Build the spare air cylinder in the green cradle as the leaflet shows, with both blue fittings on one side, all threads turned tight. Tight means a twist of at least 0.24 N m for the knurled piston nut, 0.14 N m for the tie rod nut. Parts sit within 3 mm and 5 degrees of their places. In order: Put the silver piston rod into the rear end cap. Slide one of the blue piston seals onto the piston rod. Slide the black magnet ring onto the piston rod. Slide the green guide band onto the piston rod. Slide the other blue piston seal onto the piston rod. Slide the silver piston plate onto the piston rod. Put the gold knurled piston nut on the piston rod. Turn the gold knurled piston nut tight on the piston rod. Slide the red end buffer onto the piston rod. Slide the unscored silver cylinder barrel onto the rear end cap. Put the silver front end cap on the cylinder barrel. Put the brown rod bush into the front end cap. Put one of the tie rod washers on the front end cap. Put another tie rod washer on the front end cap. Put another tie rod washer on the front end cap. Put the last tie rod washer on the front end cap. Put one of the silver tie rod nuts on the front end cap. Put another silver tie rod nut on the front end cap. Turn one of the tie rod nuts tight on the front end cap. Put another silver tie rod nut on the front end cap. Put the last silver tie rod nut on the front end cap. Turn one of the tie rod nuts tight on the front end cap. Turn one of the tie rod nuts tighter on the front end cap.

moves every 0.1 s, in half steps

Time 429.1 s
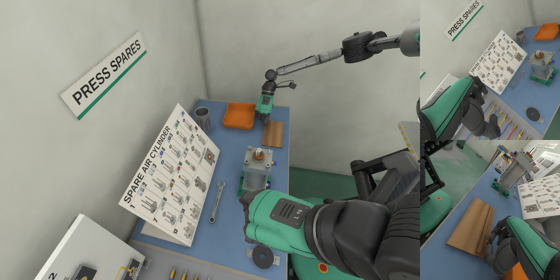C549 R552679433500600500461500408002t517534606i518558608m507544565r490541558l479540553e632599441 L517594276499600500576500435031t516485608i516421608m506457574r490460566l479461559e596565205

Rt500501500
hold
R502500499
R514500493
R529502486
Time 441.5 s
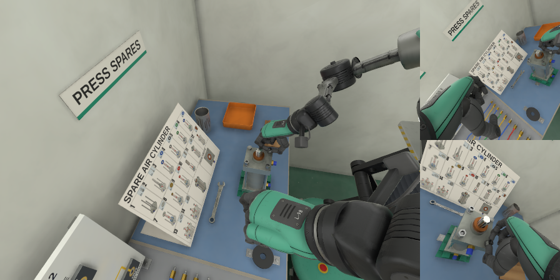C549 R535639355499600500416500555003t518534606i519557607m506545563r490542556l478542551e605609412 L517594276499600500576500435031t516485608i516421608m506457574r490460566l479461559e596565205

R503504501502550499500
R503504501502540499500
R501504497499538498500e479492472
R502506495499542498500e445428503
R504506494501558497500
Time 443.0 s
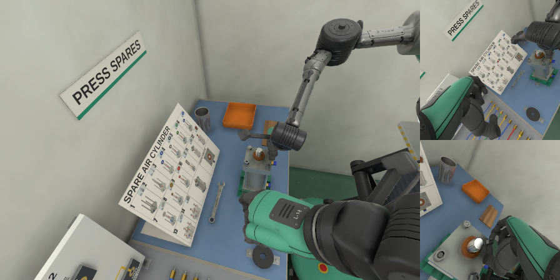C549 R536638354500600501515500599005t517533606i519559606m506545563r490542556l478542551e582569391 L517594276499600500576500435031t516485608i516421608m506457574r490460566l479461559e596565205

R501498502497418499500t500497500e506462539
R499498503498410501500t500499499
R499498503498410501500
R498500501498410501500i500500499
R497500499498408501500t500501500
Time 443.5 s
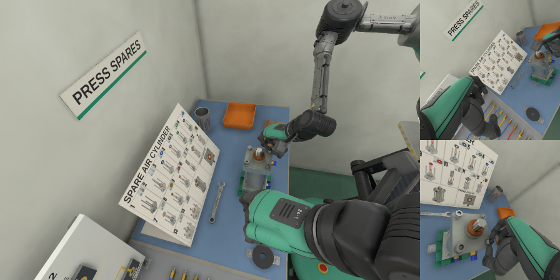C549 R536638355500600500436500576008t517531605i519561606m506545563r490542556l478542551e585560405 L517594277499600500576500435031t516485608i516421608m506457574r490460566l479461559e596565205

R499498498498408501500
R500498500498412501500t501502501i499502501m500498512r500498510l501497509e535478565
R500498500498418501500t501504501i499502502
R499498498498428501500e530482547
R499500498498458501500t500504500 Le500498500
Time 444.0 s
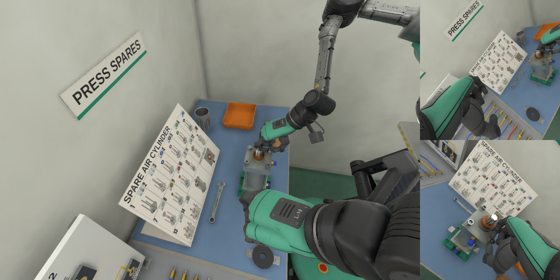C549 R535638355500600501401500512004t518535606i518564608m506543574r490540566l479539559e594555420 L517594277499600500576500435031t516485608i516421608m506457574r490460566l479461559e595566205

R500500500500490500500
R499498498500516500500
R500502500500536500500t500498499i500497499
R501500502500562500500t501502497i501494497m500500497r500500498l500501498
R503500501502582499500t501506496i501491496r500500497l501500497
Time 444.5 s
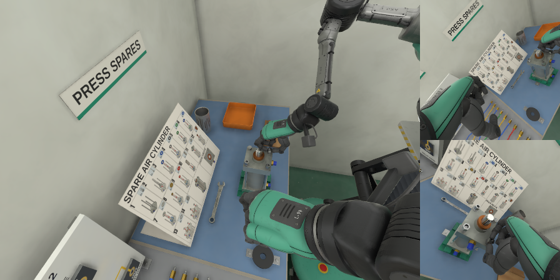C549 R535638355500600500410500544002t518536605i518562607m506543573r490541565l479539558e591556417 L517594277499600500576500435031t516485608i516421608m506457574r490460566l479461559e596565205

R504500498502590499500t501507496i501492496m500500497l501500497e464522433
R504498498502592499500t501507497m500500497r500500497l501500497 Le500500500
R504498498502592499500i501494498m500500497r500500497
R504500498504590498500t501507497m500500497l500500498e478532437
R502498499504590498500m500500497r500500497l500500498
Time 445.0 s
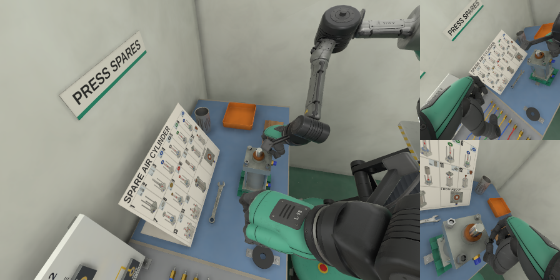C549 R536638354500600500475500597000t518537605i518560607m507543568r491540561l479539554e584564400 L516594276499600500576500435031t516485608i516421608m506457574r490460566l479461559e596565205

R502500499502590499500t501508496i501493497m500500497l500500498
R502500499502584499500e494530456
R503500501502570499500t501506497i501495498m500500498r500500498e496514464
R503500501500540500500t500502499i500498499m500500501r500501500
R502500504500510500500t500499500i500501500r500500501l500500501
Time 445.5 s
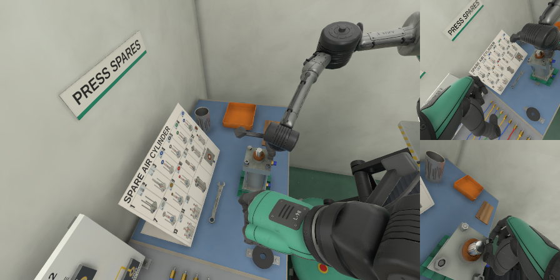C549 R536638354501600501533499594001t518535606i518559607m507543566r491541558l479539553e581570389 L516594276499600500576500435031t516485608i516421608m506457574r490460566l479461559e596565205

R502500504498484501500i500502500
R502500504499464503500t500499500i500503500
R500500504499438503500
R498500505498418501500e506466544
R499500503498410501500
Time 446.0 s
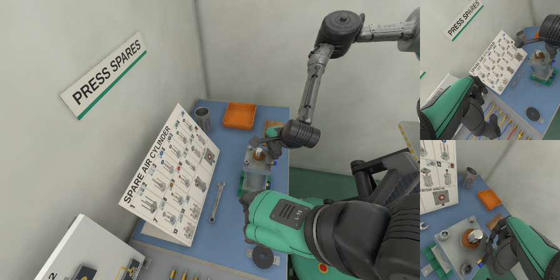C549 R536638354500600501482499598004t518534606i518562607m507543567r491540559l479539554e582566396 L517594276499600500576500435031t516485608i516421608m506457574r490460566l479461559e596565205

R499500503498408501500e515460553
R499498503498408501500t500499499
R498498501498410501500t500499500m500500502r500500501l500500501
R500500500498410501500t500498501i500500501m500500504r500500503l500500503e529474562
R498498501498410501500t500502501i500499501m500500507r499500507l500500506
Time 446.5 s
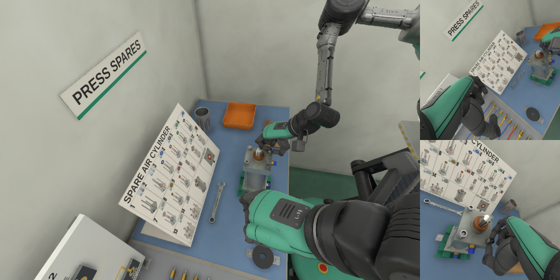C549 R536638355500600501413500550006t518532606i518563607m507543570r491540562l479539556e588556411 L517594276499600500576500435031t516485608i516421608m506457574r490460566l479461559e596565205

R497498499497416499500t500504501i500501501
R499498498497430499500e530486547
R500498500498458501500t500503500
R500498500498490501500t500499499i500497499r500500499
R500500500500516500500t500502497i500493497m500500497r500500497l500500498
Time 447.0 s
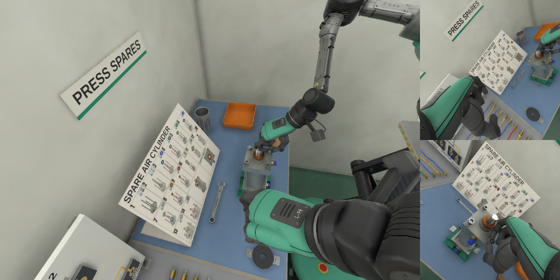C549 R535638355500600500401500511003t518536607i518564608m507543574r490540566l478539560e595554421 L517594277499600500576500435031t516485608i516421608m506457574r490460566l479461559e596565205

R500500500500536500500l501500497
R502500499500562500500i501496498m500500497r500500497e473512460
R504500500502582499500t500501500m500500497r500500497l501501497
R504500500502590499500t500502499m500500497r500500497e463518431
R504500500502590499500t500503499i500496499m500500497r500500497l500500498
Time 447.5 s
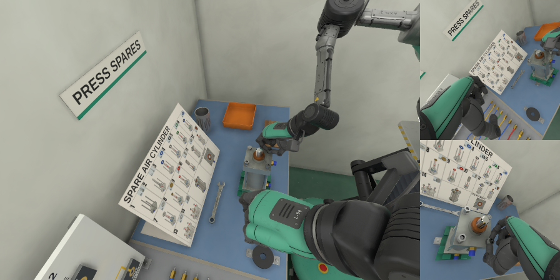C549 R536638355500600500430500572002t518536605i518561607m507543569r490540561l479540555e587557410 L516594276499600500576500435031t516485608i516421608m506457574r490460566l479461559e596565205

R504498498504590498500t501504498i501496498m500500497r500501497l500500498
R504500498504592498500i501495498m500500497l500500498
R504500498502592499500t501505497i501494497m500500497r500501497l500501498e483534444
R502498499502588499500t501506497i501494497l500501498
R499498498503582501500m500501498r500501498
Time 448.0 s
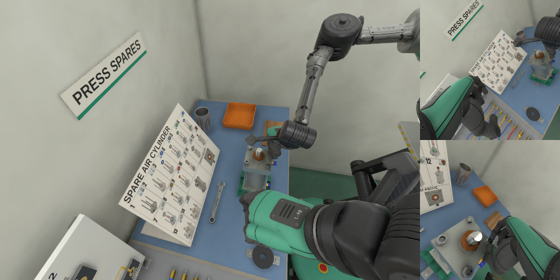C549 R537638354501600500508500600000t518536605i519558606m507543564r490541557l478541552e582567394 L517594276499600500576500435031t516485608i516421608m506457574r490460566l479461559e596565205

R497498499503570501500i501496499
R498500501500542500500t501502499i500499500m500500501r500500501
Rt500499500i499501500l500500501
Rt500498500i499502500
Rt501498500i500503500
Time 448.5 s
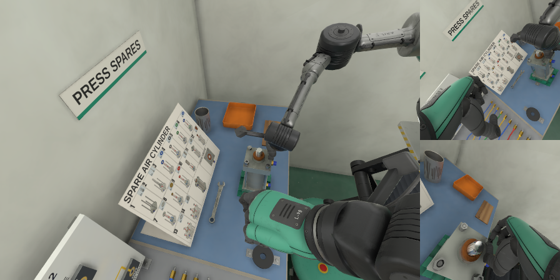C549 R537638354500600500533500594002t517535605i518560606m507544565r490541558l478541552e581571390 L517594276499600500576500435031t516485608i516421608m506457574r490460566l479461559e596565205

Ri500502500
Rt501499500
R499498503500498500500
R499498503500484500500e501486506
R499500503500464500500
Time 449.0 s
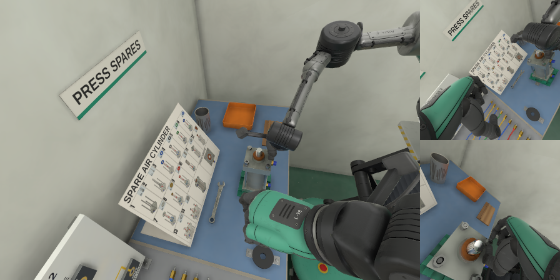C549 R536638354500600501525499597005t518533605i518561606m507544565r490541558l478541553e582570390 L516594276499600500576500435031t516485608i516421608m506457574r490460566l479461559e596565205

R499500503498440501500t501500499
R501500502498420501500
R501498502498410501500e510460547
R499498503498408501500
R499498503498410501500
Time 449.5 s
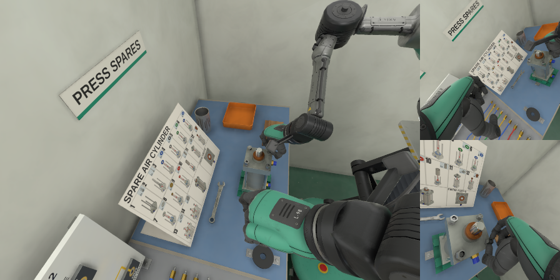C549 R536638355500600500449500586005t519533604i518562606m507544565r490541558l478541553e584561402 L517594276499600500576500435031t516485608i516421608m506457574r490460566l479461559e596565205

R500500500498410501500t500499501m500500503r500500502l501499502e524472562
R498500501498410501500t499499501i499501500m500500504
R497500499498410501500t499501502i499501501m500500509r500499508l501498507e534478564
R499496498498418501500t499504501i500501501
R499498498500430500500e530482546
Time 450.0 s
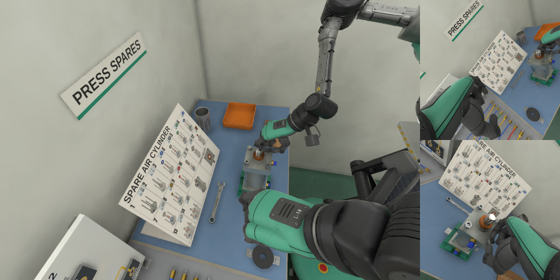C549 R535638355500600501402500522004t517535606i518564608m507543574r490540566l479539559e592555418 L516594277499600500576500435031t516485608i516421608m506457574r490460566l479461559e595566205

R500500500500458500500t500503500
R500500500498490501500
R500500500497516499500
R500500500499536498500t500501500
R500500500502562499500t500498500e471510456
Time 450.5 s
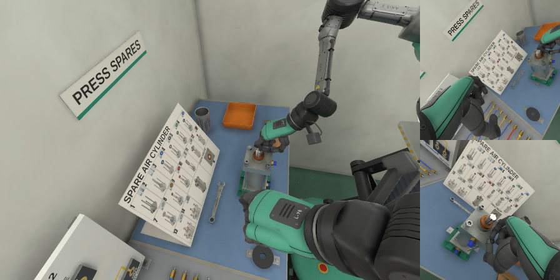C549 R535638355501600500404501529002t517537606i518564608m507543575r490540566l479539560e593555419 L517594277499600500576500435031t516485608i516421608m506457574r490460566l479461559e596565205

R503500501502582499500t500500499i500496499m500500499r500500499l500501499
R502500499502590499500t501504497i501493497m500500497r500500497l501500497e464520433
R502502499504592498500t501507496i501491496l501500497
R504500498504592498500m500500497r500500497l501500497
R503500496502592499500t502508496m500500497r500500497l501500497
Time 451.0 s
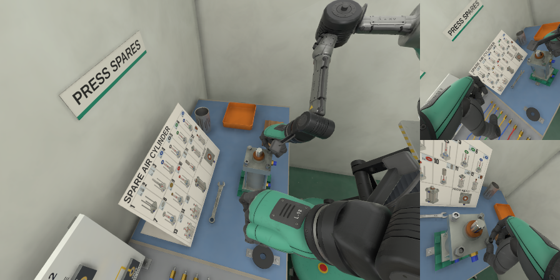C549 R536638355501600500458500591000t517537605i518559606m507543571r490540563l479539556e585561403 L517594276499600500576500435031t516485608i516421608m506457574r490460566l479461559e596565205

R501498497502592499500m500500497r500500497e482532442
R499498498504590498500i501494498m500500497r500500497l500500498
R499498498504584498500m500500497r500500497l500500498
R498498501502574499500t501506498i501496499
R499500503500544500500t500502499i500499499m500500501r500500501l501500500
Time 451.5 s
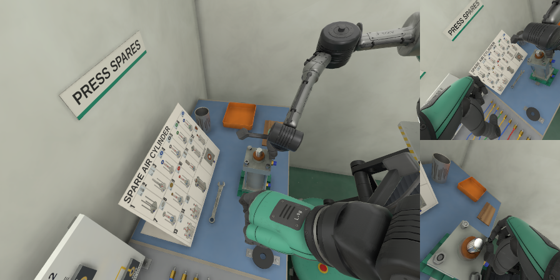C549 R537638353501600500531499595000t517538605i519559607m507544566r491540559l479539553e582570390 L517594276499600500576500435031t516485608i516421608m506457574r490460566l479461559e596565205

R499500503500512500500t500499500i500501500m500500502l500500502e499496494
R500500504500486500500t501499500i500502500e498474501
R500500504500466500500t501498500i500502500l500500501
R500498504498440501500e503468528
R498500505498420501500
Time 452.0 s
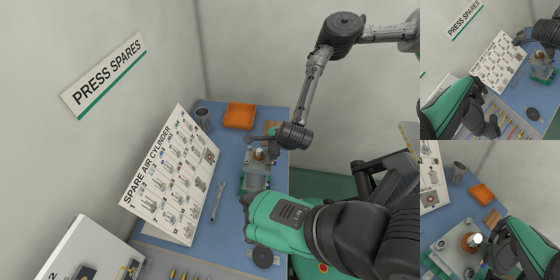C549 R536638354500600500499500600003t517535606i518561606m507544568r491540560l479539555e582565393 L517594276499600500576500435031t516485608i516421608m506457574r490460566l479461559e596565205

R499500503498410501500t500500499
R499498503498408501500
R498498501498410501500t500499500
R498498501498410501500t500500501
R498498501498410501500t500501500e530472565
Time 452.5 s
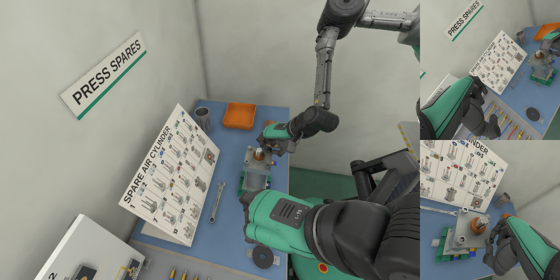C549 R536638355500600501423500564004t517534606i518562607m507544568r491540560l479539555e587558408 L517594277499600500576500435031t516485608i516421608m506457574r490460566l479461559e596565205

R500498500498410501500t500502501i499501501m499500506r499500506l500500505 Le500498500
R499498498498416501500t501500500i500499500
R498496496498430501500t501503499i501496499m500500502r500501502l500500502
R502502499500460500500t501507497i502492497m500500497r500500497l501500497
R500500500500490500500t500508496i501492496r500500497l501500497
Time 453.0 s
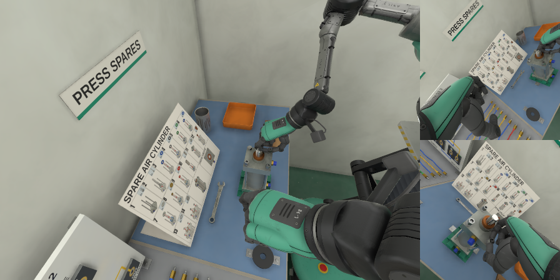C549 R535638355500600501401500510000t518538605i519562607m506543571r490540563l479539557e594553421 L517594277499600500576500435031t516485608i516421608m506457574r490460566l479461559e596565205

R502500499499516498500t500506497i501492496m500500497r500500497l501501497
R502500499499536498500m500500497r500500497l501501498e485504479
R503502501500562500500m500500497l500500498
R503502501500582500500m500500497r500500497l500500498e466518445
R504502500502590499500i502491496m500500497l500500498 Le500500500
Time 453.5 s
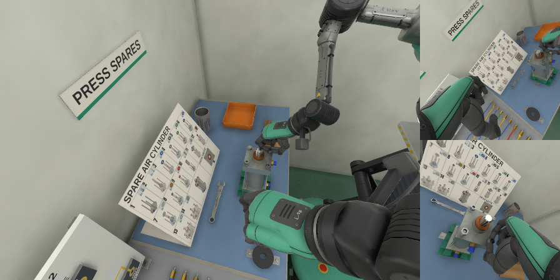C549 R535638354500600500418500558000t518538605i518561606m506543566r490540559l479540554e589555413 L517595276499600500576500435031t516485608i516421608m506457574r490460566l479461559e596566205

R504500500504592498500
R504498500502592499500i501492497m500501498r500501498l500501498
R504500500502592499500
R504500500502592499500e483534444
R504500500502590499500t501507497m500501498r499501499l500501499
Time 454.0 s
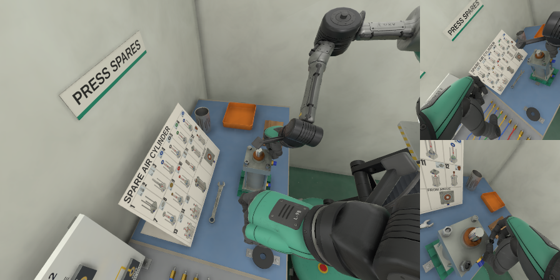C549 R536638354500600500492500600000t518537605i519560607m506544564r490541557l478541551e582564397 L516594276499600500576500435031t516485608i516421608m506457574r490460566l479461559e596565205

R504500500502584499500
R505500502502572499500t500506498i501495498m500500499
R505500502502542499500t499502499i500498499m500500501r501500500
Rt499500500i500501500m500499501l500499501
Rt500499500i500502500
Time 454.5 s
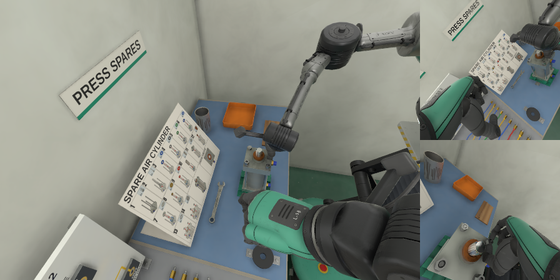C549 R536638354501600501534499594003t518535606i519560607m506544563r491541556l478541551e581570389 L516594276499600500576500435031t516485608i516421608m506457574r490460566l479461559e596565205

Rt500499500i500503500m500500501
Rt500499500
Ri500501500
R499500503498496501500
R499498503498482501500t500500499
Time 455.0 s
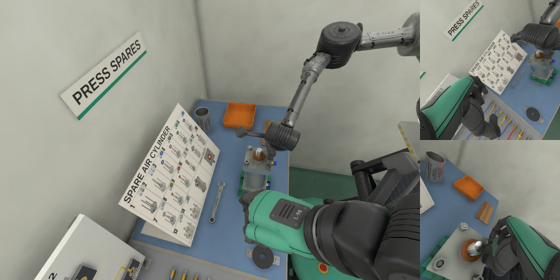C549 R536638354500600500531499595006t518533606i519563607m506545564r491541556l478541552e581570390 L516594276499600500576500435031t516485608i516421608m506457574r490460566l479461559e596565205

R497496504496464502500e501480520
R497496504496440502500t500501499
R497498504498420501500
R500498504499410503500e512464550
R499498503499410503500
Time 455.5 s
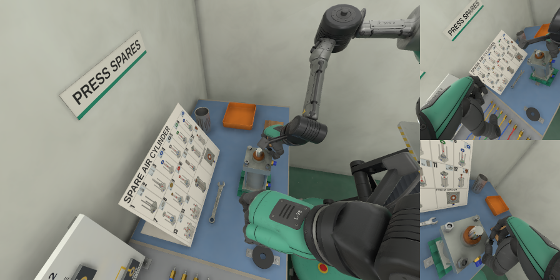C549 R536638354500600500464500593006t518533605i519562607m506545564r491541556l478541552e583563399 L516594276499600500576500435031t516485608i516421608m506457574r490460566l479461559e595566205

R499498503498410501500t500501499e521460555
R498498501498410501500
R498498501499410503500
R498500501498410501500t499501502i499498501m500499510r499499510l501499508e536482567
R498498501498416501500t499503502i500496501e536480558
